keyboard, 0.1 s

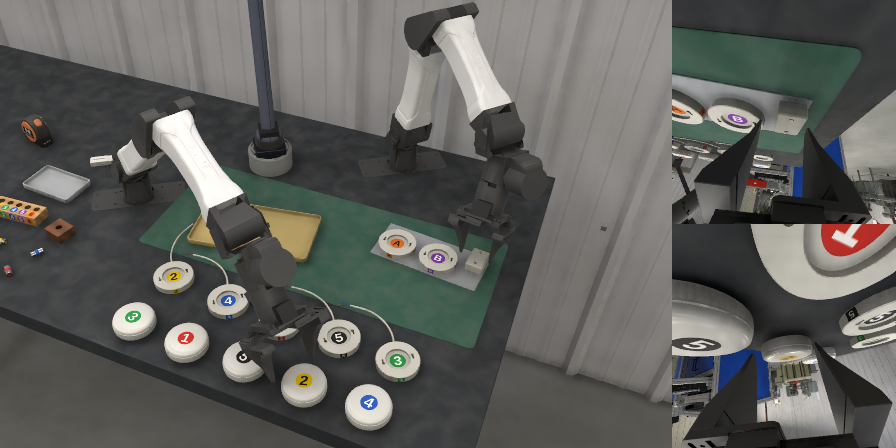R -72 915 677, 41 74 -53, 80 -1 60, 75. L 276 910 939, -26 86 -43, 87 1 -50, 56. Camera 944, 0 67 75, 100 0 0

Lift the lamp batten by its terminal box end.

R> d2 f4 s3 L> a1 f5 s1
